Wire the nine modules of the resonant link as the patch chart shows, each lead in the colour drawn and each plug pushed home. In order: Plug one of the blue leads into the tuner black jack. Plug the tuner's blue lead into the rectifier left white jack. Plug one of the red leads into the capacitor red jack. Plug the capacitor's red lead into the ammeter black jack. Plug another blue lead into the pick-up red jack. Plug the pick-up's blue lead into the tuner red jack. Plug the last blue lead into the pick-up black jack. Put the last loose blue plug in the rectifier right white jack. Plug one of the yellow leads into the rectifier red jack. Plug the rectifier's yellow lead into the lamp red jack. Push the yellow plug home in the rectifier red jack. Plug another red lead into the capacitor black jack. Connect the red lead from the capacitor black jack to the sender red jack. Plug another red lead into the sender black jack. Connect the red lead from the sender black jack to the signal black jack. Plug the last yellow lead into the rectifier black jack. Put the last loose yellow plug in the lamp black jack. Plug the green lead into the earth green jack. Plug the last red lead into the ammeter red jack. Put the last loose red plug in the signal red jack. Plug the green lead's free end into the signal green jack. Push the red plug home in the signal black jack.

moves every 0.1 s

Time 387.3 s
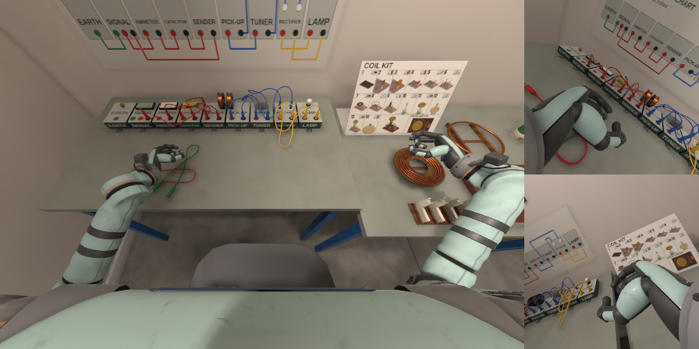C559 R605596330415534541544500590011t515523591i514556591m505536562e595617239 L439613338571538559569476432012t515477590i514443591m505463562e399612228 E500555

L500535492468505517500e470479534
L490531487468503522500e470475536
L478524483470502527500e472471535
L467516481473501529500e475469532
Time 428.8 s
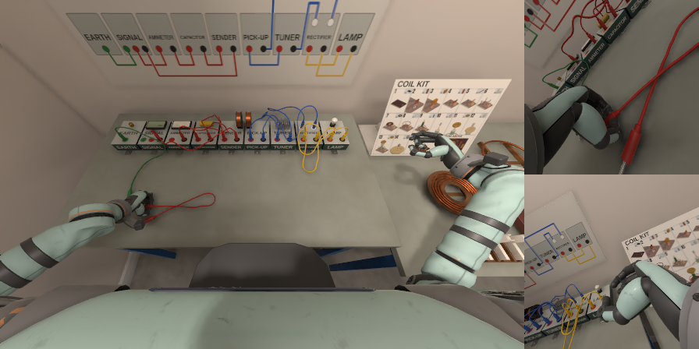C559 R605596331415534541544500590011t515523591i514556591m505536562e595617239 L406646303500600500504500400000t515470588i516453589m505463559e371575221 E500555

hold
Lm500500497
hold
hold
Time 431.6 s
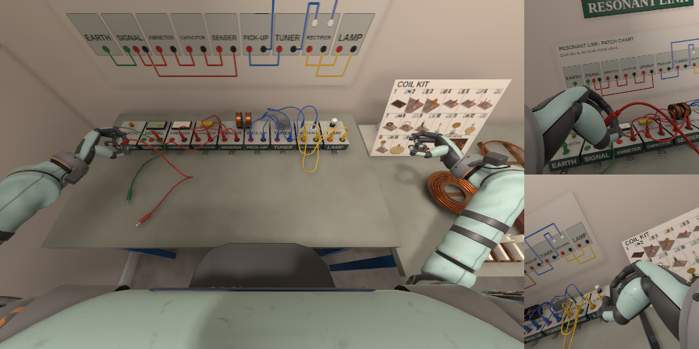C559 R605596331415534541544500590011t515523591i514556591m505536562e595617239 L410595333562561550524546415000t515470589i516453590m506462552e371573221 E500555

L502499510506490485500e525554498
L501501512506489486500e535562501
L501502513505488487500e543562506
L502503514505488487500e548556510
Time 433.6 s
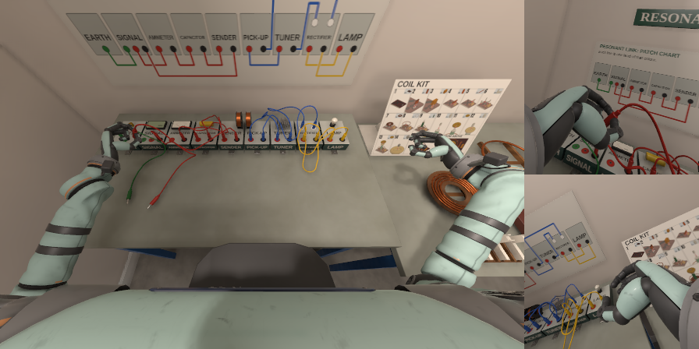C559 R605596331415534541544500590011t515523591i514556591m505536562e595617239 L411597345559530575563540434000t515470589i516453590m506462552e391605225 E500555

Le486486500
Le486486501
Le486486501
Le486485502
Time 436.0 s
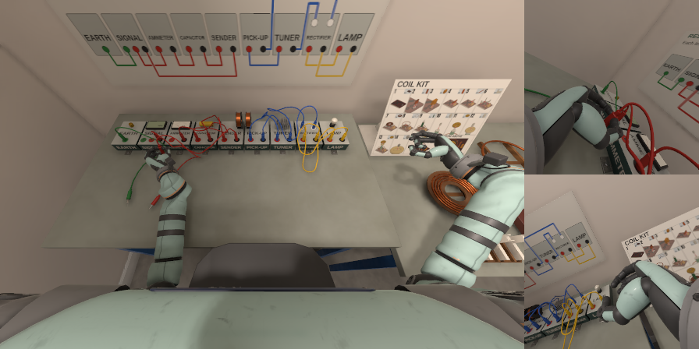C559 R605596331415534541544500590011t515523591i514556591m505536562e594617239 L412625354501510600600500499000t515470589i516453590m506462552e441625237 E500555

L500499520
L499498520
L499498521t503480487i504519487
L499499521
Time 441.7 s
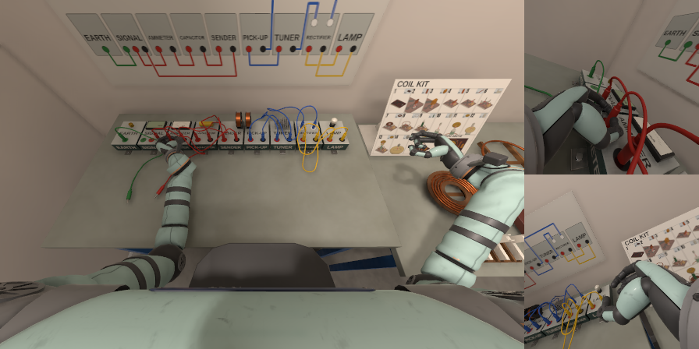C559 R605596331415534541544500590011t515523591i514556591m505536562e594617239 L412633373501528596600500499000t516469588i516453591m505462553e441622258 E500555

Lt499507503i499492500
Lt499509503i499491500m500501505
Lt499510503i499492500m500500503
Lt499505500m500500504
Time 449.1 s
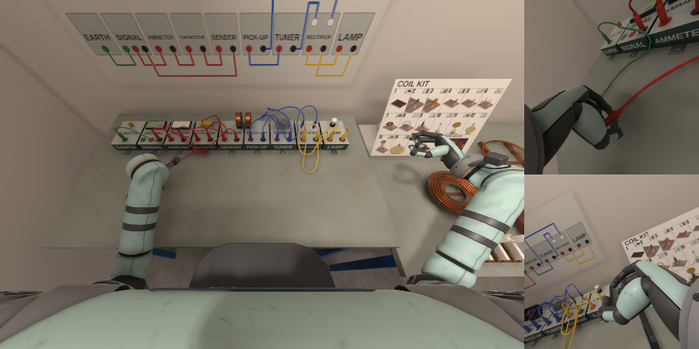C559 R605596330415534541544500590011t515523591i514556591m505536562e595617239 L411636320501600502592499462000t514470589i516453591m505464554e422622242 E500555

L497461504509502494500
L496460506512503492500
L495460507514504491500e499498511
L495461508515504491500
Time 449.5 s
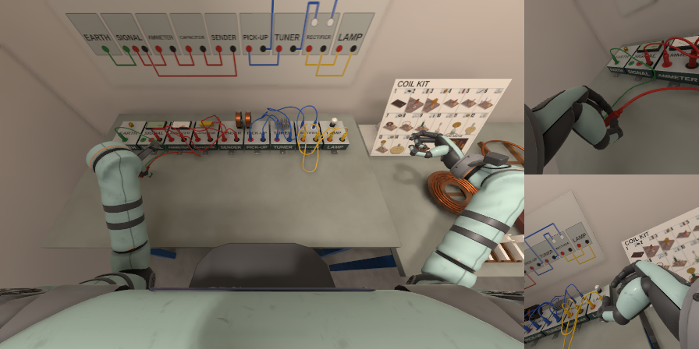C559 R605596330415534541544500590011t515523591i514556591m505536562e594617239 L410618323514597518590495457000t514470589i516453591m505463553e424622247 E500555

L494464511515504491500
L492470515515504490500
L491475519515504490500
L489479522515504490500
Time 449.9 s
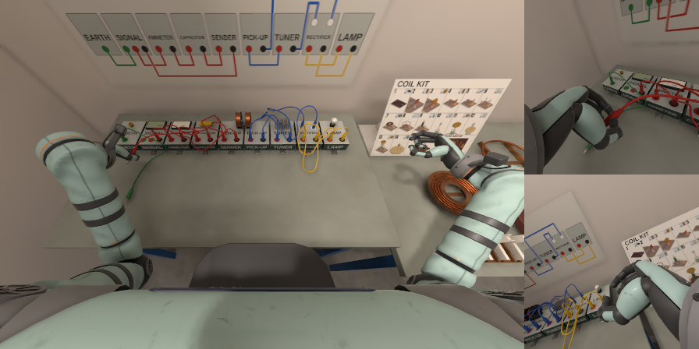C559 R605596330415534541544500590011t515523591i514556591m505536562e594617239 L408605331530588538586492450000t514470589i516453591m505463553e421620253 E500555

L488483524516504490500e482494500
L488487525516504491500
L488492525516503491500
L487499526516503490500
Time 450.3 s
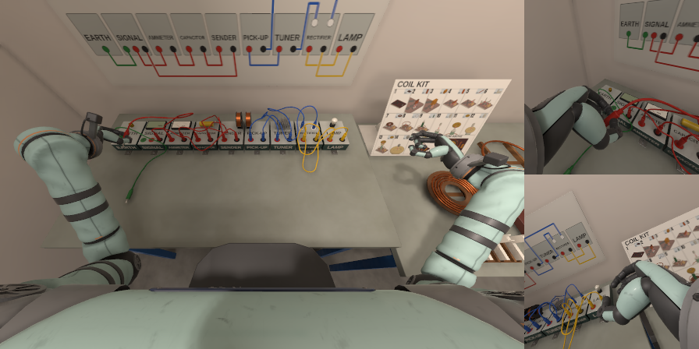C559 R605596330415534541543500590011t515523591i514556591m505536562e595617239 L403599343545571554582492443000t514470589i516453591m505463553e416618254 E500555

L487505528516504490500
L487508529516504490500
L487510529516503490500
L487510529516503490500
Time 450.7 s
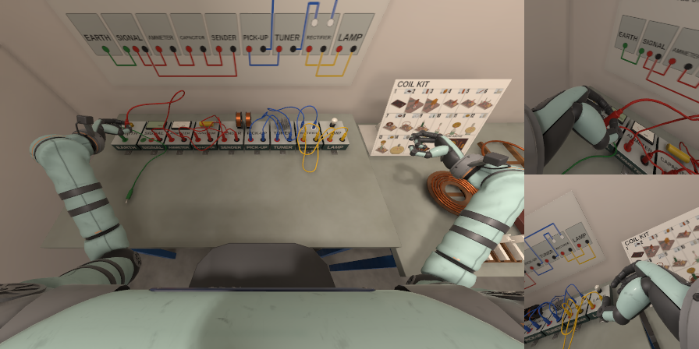C559 R605596330415534541544500590011t515523591i514556591m505536562e595617239 L398601356558549564576493436000t514470589i516453591m505463553e416618255 E500555

L488509529515503491500
L488508529515503491500
L488508528515503490500e502494520
L489509526514502491500
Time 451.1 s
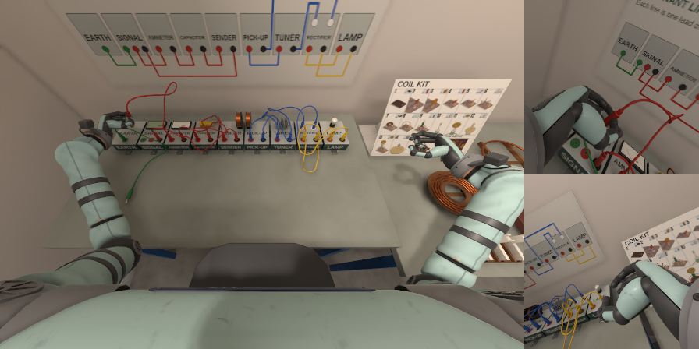C559 R605596330415534541544500590011t515523591i514556591m505536562e595617239 L393604370568524569572497430000t514470589i516453591m505463553e416615262 E500555

L492513522511502493500
L495517515507501496500
L498521509504500498500
L500524505
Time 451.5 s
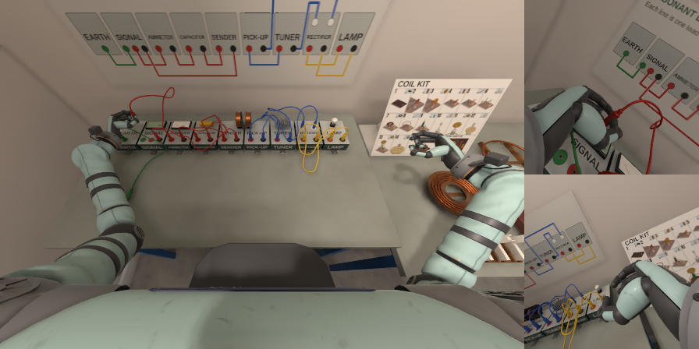C559 R605596330415534541544500590011t515523591i514556591m505536562e595617238 L391610377571510569570500428000t514470589i516453591m505463553e416612269 E500555

L500525502
L501525501
L500522498
L499518493
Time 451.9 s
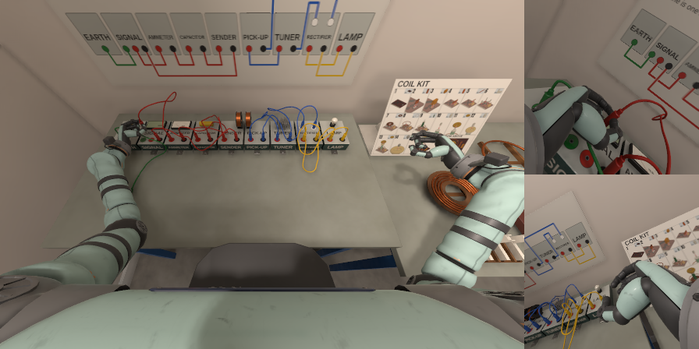C559 R605596330415534541544500590011t515523591i514556591m505536562e595617238 L391622378571510570570500429000t514470589i516453591m505463553e418612271 E500555

L498512486t504480487i505519486m500499499
L497505480
L497500476
L497499474
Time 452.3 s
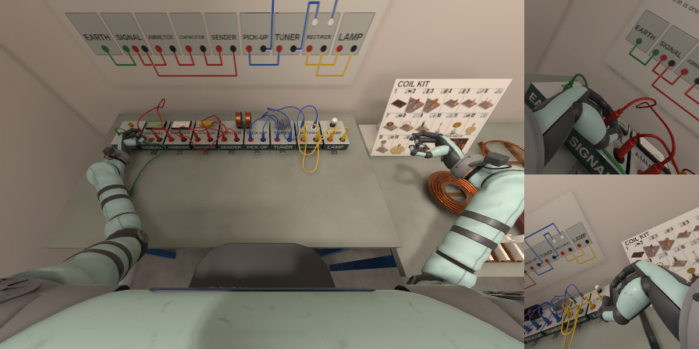C559 R605596330415534541543500590011t515523591i514556591m505536562e595617238 L390625370571511570570500429000t514470589i516453591m505462553e419615265 E500555

L497498477
L499498483
L502498493
L505498506
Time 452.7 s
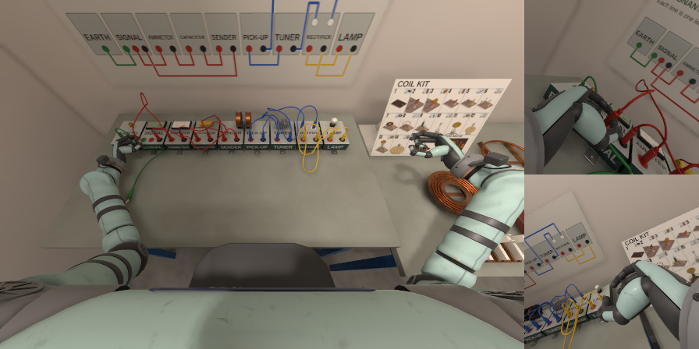C559 R605596330415534541544500590011t515523591i514556591m505536562e595617239 L389625364571511570570500429000t514470589i516453591m505462552e419618259 E500555

L508497515
L509498519
L508497517
L506497511
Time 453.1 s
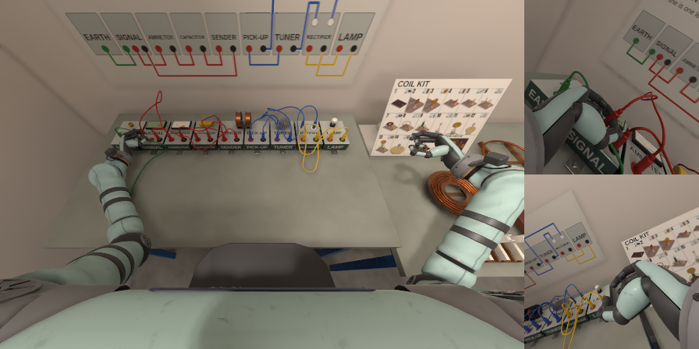C559 R605596330415534541544500590011t515523591i514556591m505536562e595617238 L393625371571510570570500429000t514470589i516453591m505462552e420616264 E500555

L503498505
L501498502
hold
hold
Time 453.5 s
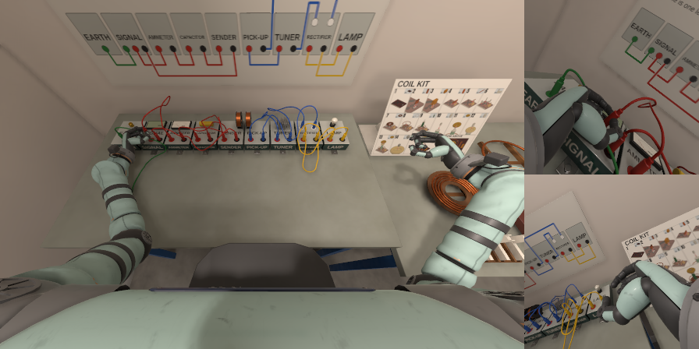C559 R605596330415534541544500590011t515523591i514556591m505536562e595617239 L394624373571510570570500429000t514470589i516453591m505462552e421615266 E500555

hold
hold
hold
hold
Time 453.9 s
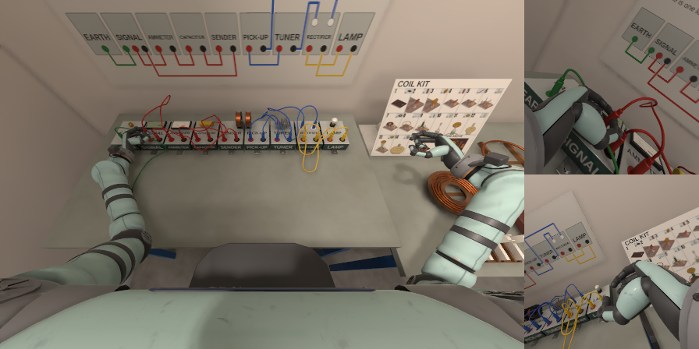C559 R605596330415534541544500590011t515523591i514556591m505536562e595617238 L394625373571510570570500429000t514470589i516453591m505462552e420615266 E500555

hold
hold
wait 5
L499499497
L498500495
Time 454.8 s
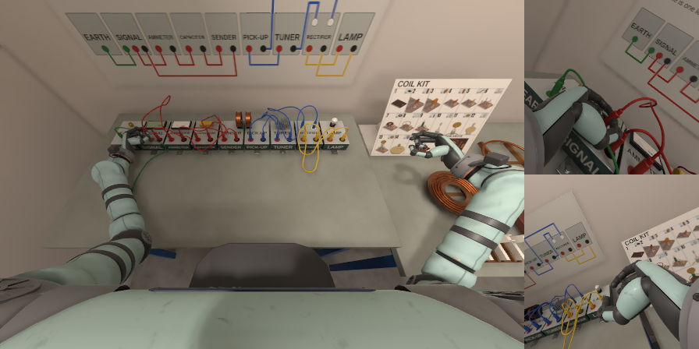C559 R605596330415534541544500590011t515523591i514556591m505536562e595617238 L394625372571511570570500429000t514470589i516453591m505462552e420615265 E500555

L496501492499500500500
L494502489499500501500e500502495
L492502485498500503500e499503491
L491501482497500503500
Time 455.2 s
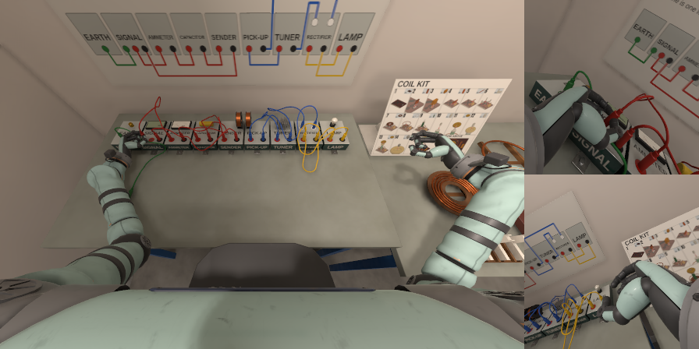C559 R605596330415534541544500590011t515523591i514556591m505536562e595617238 L391626368571514570570500429000t514470589i516453591m505462552e420617262 E500555

L487501481496501503500
L483504481496501504500
L480506482496500505500
L478507483496500505500
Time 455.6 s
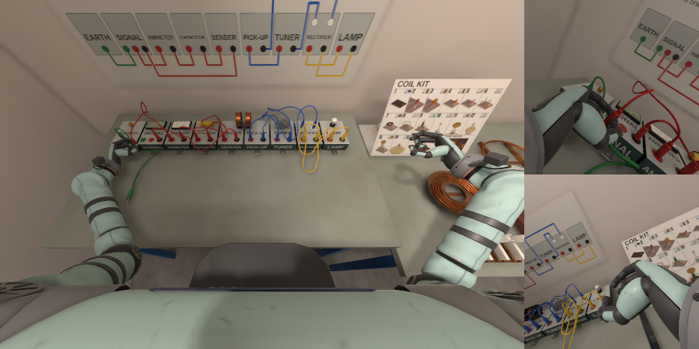C559 R605596330415534541543500590011t515523591i514556591m505536562e595617239 L384629360570522568570500428000t514470589i516453591m505462552e415617257 E500555

L475507483496500504500
L474505484496500503500
L472504485497500503500
L470503485
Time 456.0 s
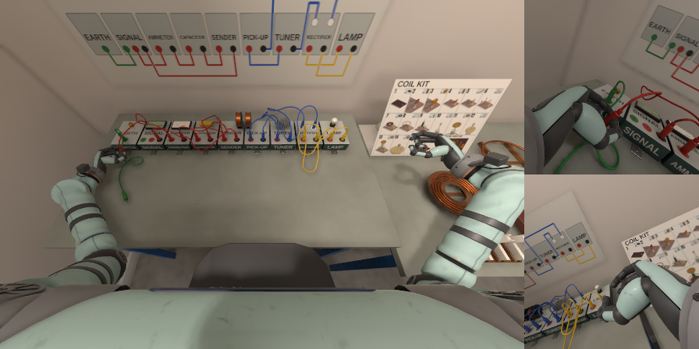C559 R605596330415534541543500590011t515523591i514556591m505536562e595617239 L373632354569530567570500428000t514470589i516453591m505462552e408614254 E500555

L469502485499500501500
L469501485
L470500486499499501500
L473497488
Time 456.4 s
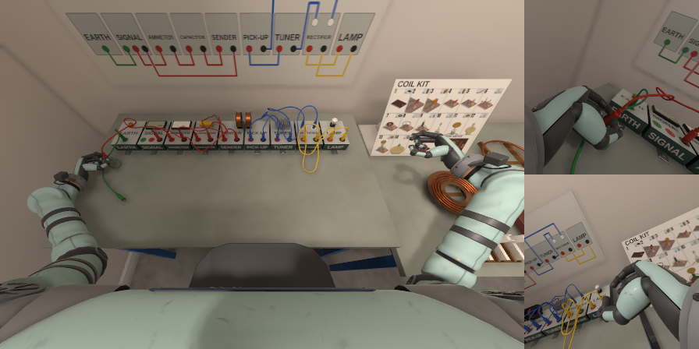C559 R605596330415534541543500590011t515523591i514556591m505536562e595617239 L359633347568531566570500428000t514470589i516453591m505462552e400609255 E500555

L482487492501500500500
L491477497502500498500
L500468503503500496500
L508463507504500496500
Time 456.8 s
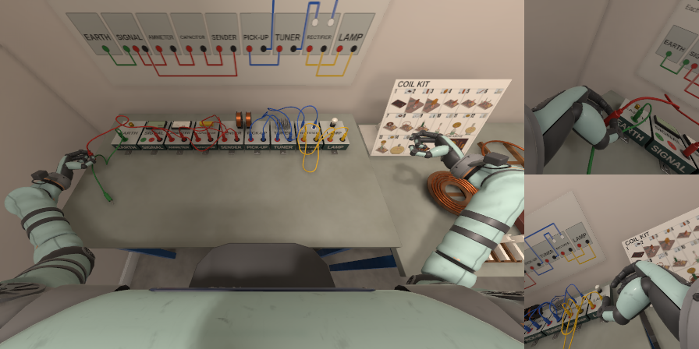C559 R605596330415534541544500590011t515523591i514556591m505536562e595617239 L354625347569527567570500428000t514470589i516453591m505462552e396607255 E500555

L517467511505500496500e509507500
L524474514505500495500e514510503
L533485518505500495500e520512504
L541493521504500496500e525513506
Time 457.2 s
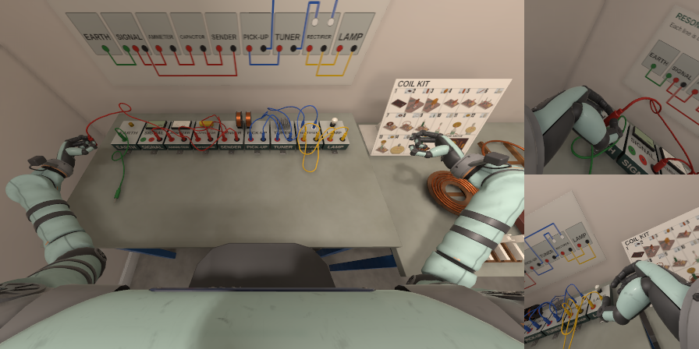C559 R605596330415534541544500590011t515523591i514556591m505536562e595617239 L365614353570518569570499429000t514470589i516453591m505462552e402611255 E500555

L544497523504500497500
L544500524504500497500
L540503525503500497500
L536507525502500498500
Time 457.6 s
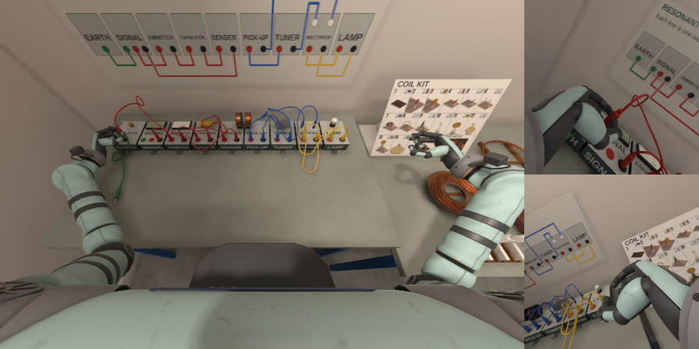C559 R605596330415534541544500590011t515523591i514556591m505536562e595617239 L383614364571512570570500429000t514470589i516453591m505462552e413615259 E500555

L529511522
L521514518
L513516511
L507515505
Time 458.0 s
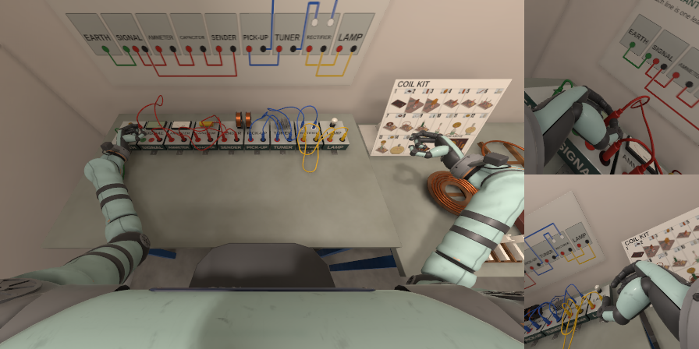C559 R605596330415534541544500590011t515523591i514556591m505536562e595617238 L393621372571511570570500429000t514470589i516453591m505462552e420616265 E500555

L502511501
L500507500
L499503499
hold
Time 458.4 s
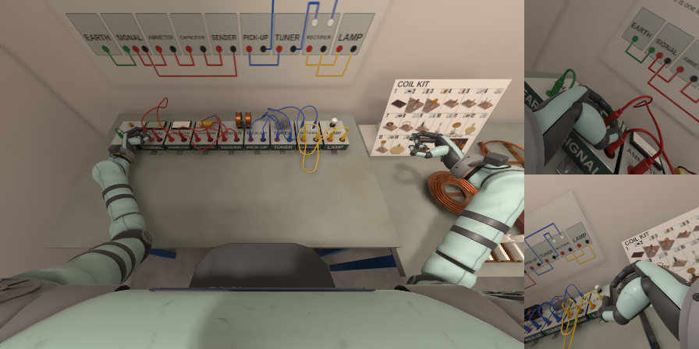C559 R605596330415534541544500590011t515523591i514556591m505536562e595617239 L394625373571510570570500429000t514470589i516453591m505462552e421615266 E500555

L500499499
hold
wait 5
L501500498
L502502498
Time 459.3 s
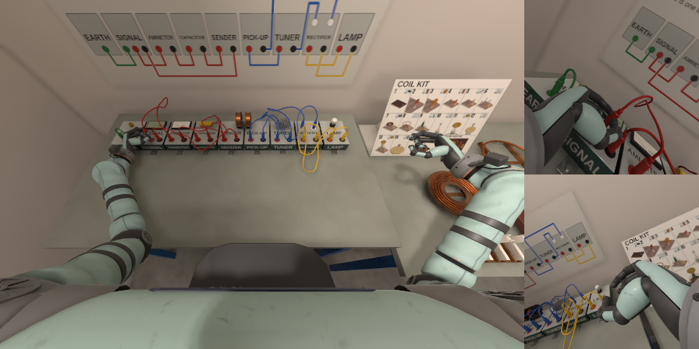C559 R605596330415534541544500590011t515523591i514556591m505536562e595617239 L394625373571511570570500429000t514470589i516453591m505462552e421616266 E500555

L501504498
L501505498
L501505499
L500503499
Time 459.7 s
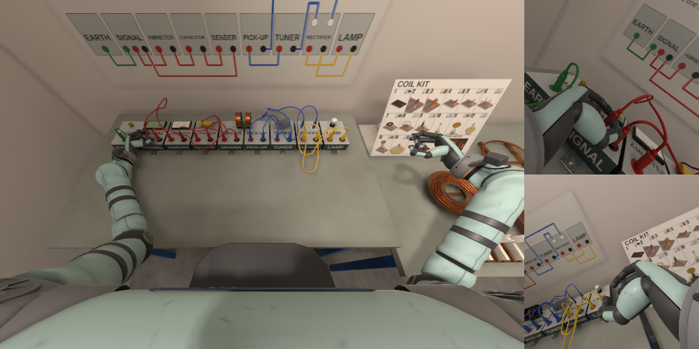C559 R605596330415534541544500590011t515523591i514556591m505536562e595617239 L395628372571511570570500429000t514470589i516453591m505462552e422616266 E500555

hold
hold
hold
hold
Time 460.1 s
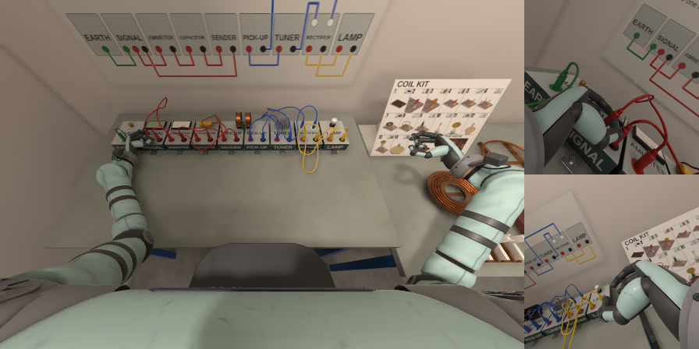C559 R605596330415534541544500590011t515523591i514556591m505536562e594617239 L395628372571511570570500429000t514470589i516453591m505462552e421616266 E500555

hold
hold
hold
L499501499497500503500
L498502499493500507500
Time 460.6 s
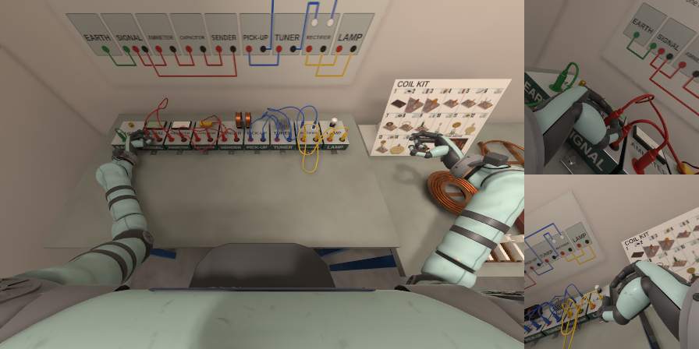C559 R605596330415534541544500590011t515523591i514556591m505536562e594617239 L395628372571513570570500429000t515470589i516453591m505462552e421616266 E500555

L496504499490500510500
L496505499489501510500
L497507498491500508500
L497510498495500504500
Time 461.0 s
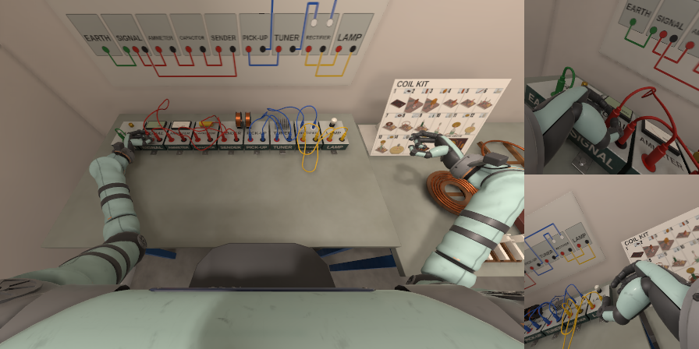C559 R605596331415534541544500590011t515523591i514556591m505536562e594617239 L393630373568532566570500429000t516470589i516453591m505462552e417615264 E500555

L498510499
L499512499499500500500
L500512498
L500509499t501481489i505520485
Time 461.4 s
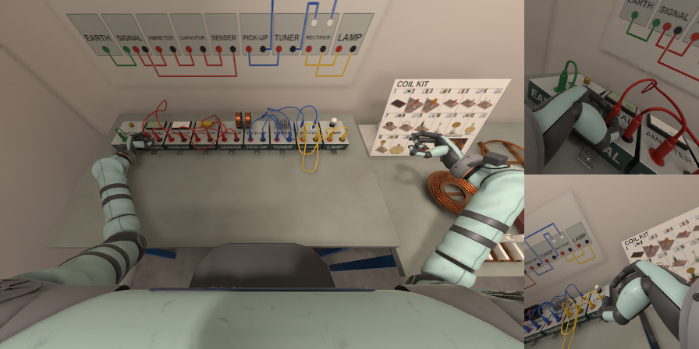C559 R605596331415534541544500590011t515523591i514556591m505536562e594617239 L393634373567534566570500428000t516469588i516453591m505462552e417615265 E500555

hold
L499505499499500500500
hold
hold
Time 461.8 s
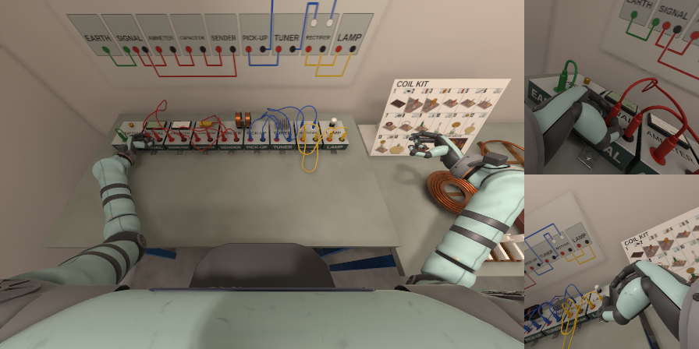C559 R605596331415534541544500590011t515523591i514556591m505536562e594617239 L393634373567535566570501429000t516469588i516453591m505462552e417615265 E500555

hold
hold
hold
L500502499t500481490i505520484
L500500499t500485493i504516489
